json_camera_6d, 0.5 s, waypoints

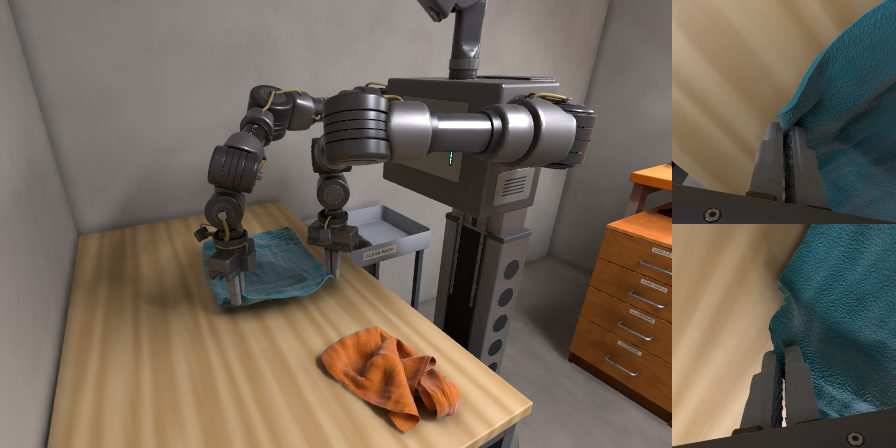R -213 159 813, 0 92 39, 28 -38 88, 5. L -7 116 910, 0 92 39, -92 -16 37, 4. Base. Camera 1320, 0 -92 -39
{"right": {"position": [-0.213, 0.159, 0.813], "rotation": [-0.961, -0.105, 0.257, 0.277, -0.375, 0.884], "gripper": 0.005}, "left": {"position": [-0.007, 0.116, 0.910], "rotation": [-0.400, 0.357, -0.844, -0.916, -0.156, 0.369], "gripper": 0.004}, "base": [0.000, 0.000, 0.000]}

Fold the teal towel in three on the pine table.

{"right": {"position": [-0.225, 0.105, 0.808], "rotation": [-0.958, -0.108, 0.264, 0.286, -0.375, 0.882], "gripper": 0.004}, "left": {"position": [-0.010, 0.066, 0.896], "rotation": [-0.523, 0.341, -0.781, -0.852, -0.200, 0.483], "gripper": 0.003}, "base": [0.000, 0.000, 0.000]}
